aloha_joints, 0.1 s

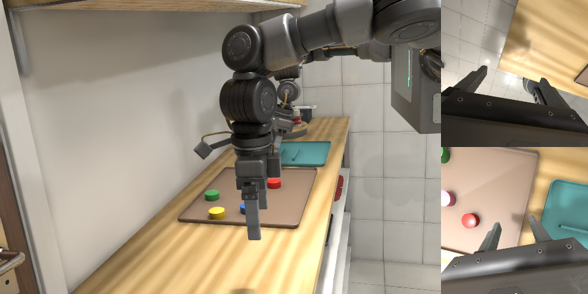R joints 92 34 -102 118 -72 -22 155, 517 -193 87, 33 9 -94, 28 -96 0, 59. L joints 130 59 -143 93 -73 19 117, 480 541 181, 0 0 -100, 0 -100 0, 110. Torso joints 765. Base. Camera 382 1220 504, 21 -94 -27, -98 -19 -10
[2.275, 1.026, -2.488, 1.616, -1.267, 0.329, 2.049, 1.00, 1.601, 0.597, -1.781, 2.067, -1.248, -0.390, 2.711, 0.53, 0.765, 0.000, 0.000, 0.000]

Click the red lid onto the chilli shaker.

[2.279, 1.025, -2.488, 1.614, -1.272, 0.333, 2.047, 1.00, 1.619, 0.438, -1.825, 2.037, -1.224, -0.393, 2.779, 0.53, 0.763, 0.000, 0.000, 0.000]
